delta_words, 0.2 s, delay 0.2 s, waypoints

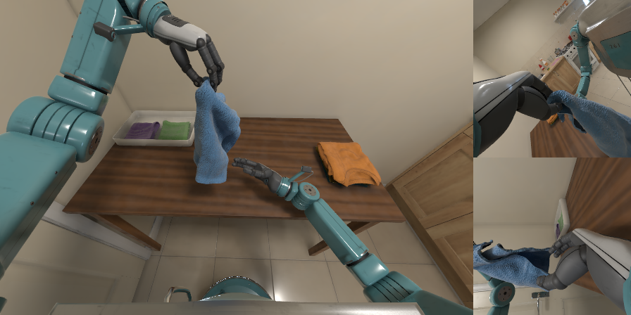R 16 385 304, -83 -54 -14, -41 43 81, 56, tips 15 11 124, 21 82 125, 4 83 125. L -64 160 354, 32 94 -12, -88 34 32, 0, tips 20 -42 123, 20 -61 125, 4 -55 124. Base. Head 0 49. Camera 1353, 0 75 66, 100 0 0

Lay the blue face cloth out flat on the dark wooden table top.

R left 10 down 1 near 3 tipnear 3 ccw 1 tipleft 2 open 1t500500500i500500500m500501499 L left 1 near 1 tipaway 0 close 1t497488495i500514495m500502499 B500500500 E501500
